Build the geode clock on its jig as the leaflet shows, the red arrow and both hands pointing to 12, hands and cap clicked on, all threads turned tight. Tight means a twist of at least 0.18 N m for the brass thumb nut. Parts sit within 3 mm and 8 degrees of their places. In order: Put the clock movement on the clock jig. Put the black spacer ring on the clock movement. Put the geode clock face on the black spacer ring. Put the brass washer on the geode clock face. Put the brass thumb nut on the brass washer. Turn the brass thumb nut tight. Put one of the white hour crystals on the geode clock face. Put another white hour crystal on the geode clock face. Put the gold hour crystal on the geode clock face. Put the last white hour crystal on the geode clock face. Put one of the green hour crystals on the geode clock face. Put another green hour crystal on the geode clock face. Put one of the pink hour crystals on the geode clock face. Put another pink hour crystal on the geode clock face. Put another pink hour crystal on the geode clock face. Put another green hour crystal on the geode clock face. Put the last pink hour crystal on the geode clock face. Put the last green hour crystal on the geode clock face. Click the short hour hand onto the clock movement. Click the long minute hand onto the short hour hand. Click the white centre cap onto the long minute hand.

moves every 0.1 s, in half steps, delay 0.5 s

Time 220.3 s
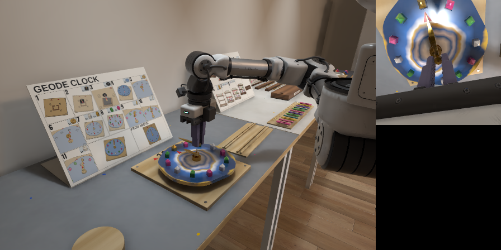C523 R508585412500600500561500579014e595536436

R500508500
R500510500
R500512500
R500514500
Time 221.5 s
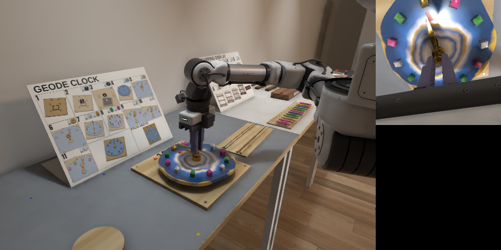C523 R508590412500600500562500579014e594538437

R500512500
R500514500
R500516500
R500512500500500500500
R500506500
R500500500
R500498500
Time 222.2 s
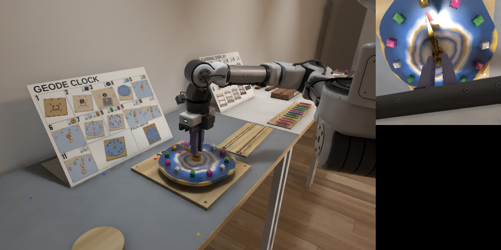C523 R508590412500600500562500579014e594538437

hold
hold
R500498500500500500512
hold
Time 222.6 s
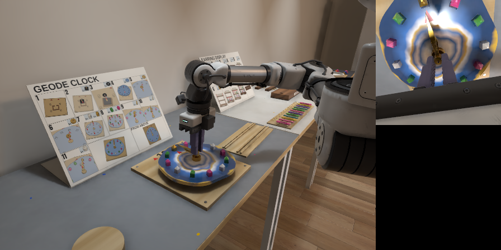C523 R508591412500600500562500579014e595538437

hold
hold
hold
hold
R500474512
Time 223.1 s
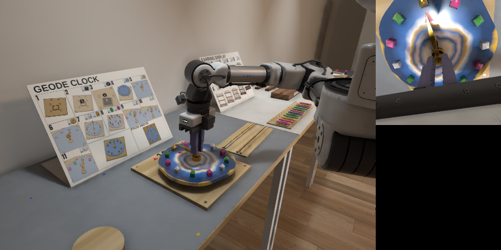C523 R508591412500600500562500579014e595538437

R500450526500502500504
R500448561500512500500
R501468593500522500500
R499486613500528500500
R499496616500530500500
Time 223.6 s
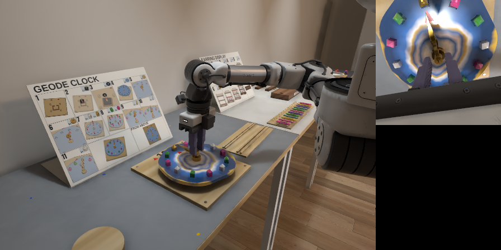C523 R508590412500600500562500579026e595538437

R500498618500532500500
R500500618500534500500
R500500618502532499500
R500502618502532499500
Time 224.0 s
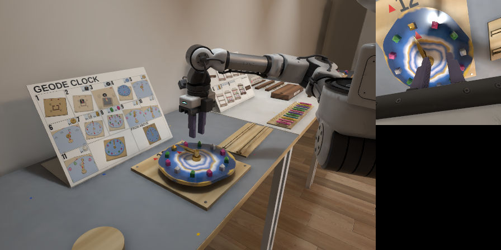C523 R507581426500600500570500572030e597534435

R500500618503532501500
R498502619501534502500
R497504617501534502500
R496512615500532500500
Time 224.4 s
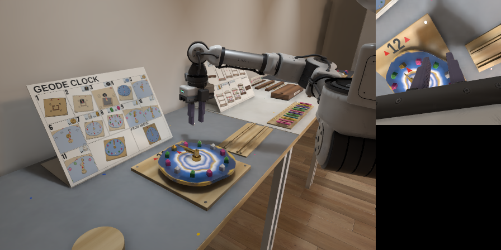C523 R507581450500600499584501554030e597535436

R498522614502532499500
R497536610503530501500
R499556597503520501500
R497574579
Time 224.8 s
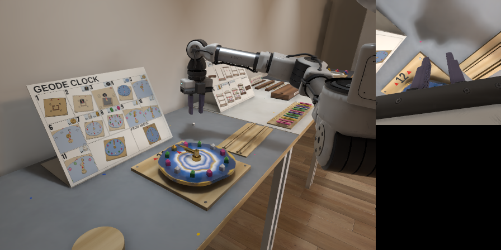C523 R507581473500600499594500534030e591534437

R498576550
R497562525
R498538508
hold
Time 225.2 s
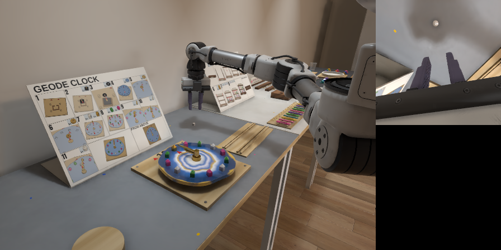C523 R507586496500600499599500513030e578536439

hold
hold
R499514503
R498526504
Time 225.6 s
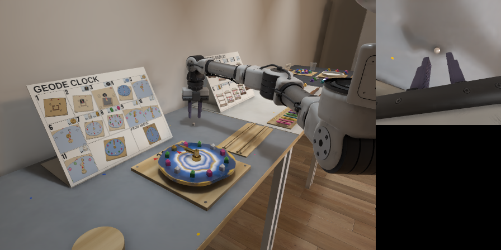C523 R507600505500600499599500512030e569543439

R496534505
R497528502
R498520501
R500510500
R500504500
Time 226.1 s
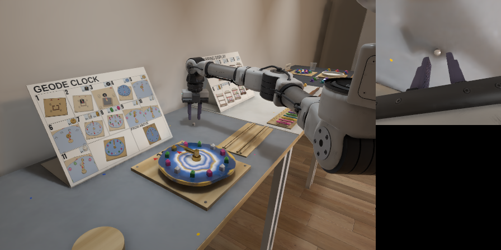C523 R507601505500600500599500512030e569545439

hold
hold
R501500502500500500470
hold
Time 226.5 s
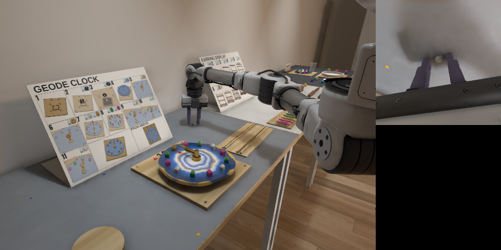C523 R507607506500600500599500512030e568547439

R500500500
hold
hold
hold
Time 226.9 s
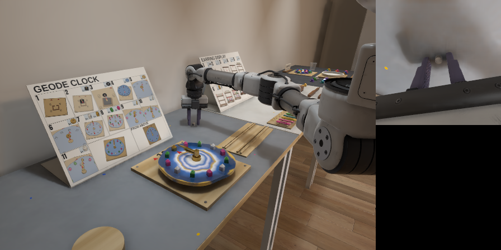C523 R507607506500600500599500512030e568548439

hold
hold
R501470497
R499438491
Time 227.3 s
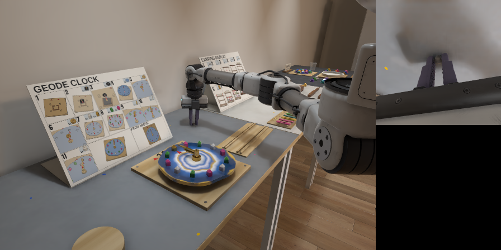C523 R507608506500600500599500512012e568548439

R499410472
R502408450
R503420425
R502440405
R501462391
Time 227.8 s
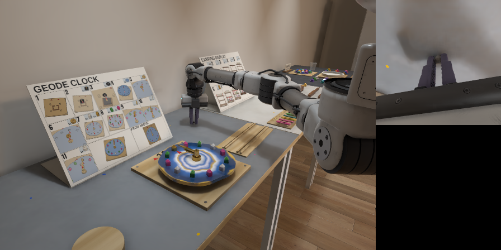C523 R507604506500600500599500512012e568547439

R501478387
R501490384
R502498381e545502493
R501500380499500498500
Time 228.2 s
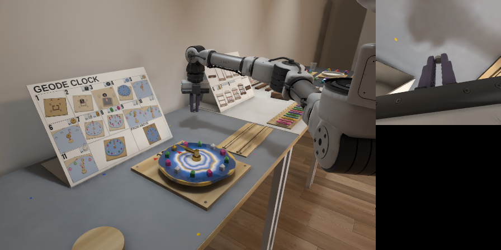C523 R507587494500600501599500512012e576538439

R499502381
R499502381
R502502381498500501500
R502502381
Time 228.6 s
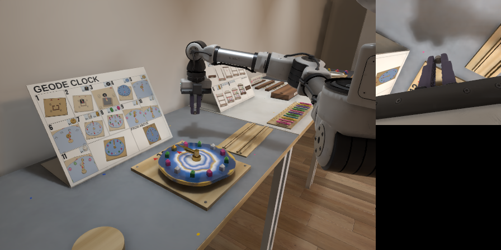C523 R507583471500600501599500512012e589534437

R499504381
R499506381
R499508385
R500512406
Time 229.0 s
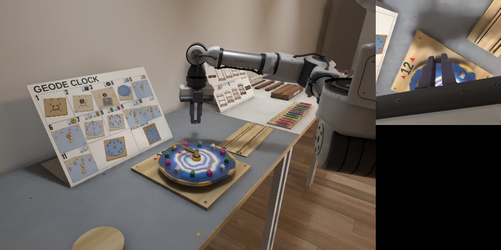C523 R507583448501600501599499512012e596534436

R500514432
R500510462
hold
hold
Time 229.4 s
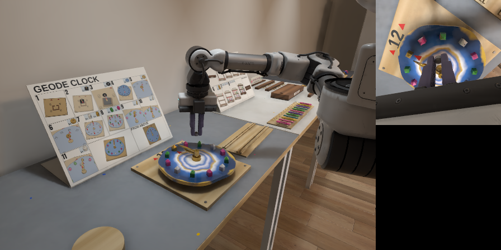C523 R507583424500600501599500512012e597532435

hold
R500502500
R499506498
R499508498
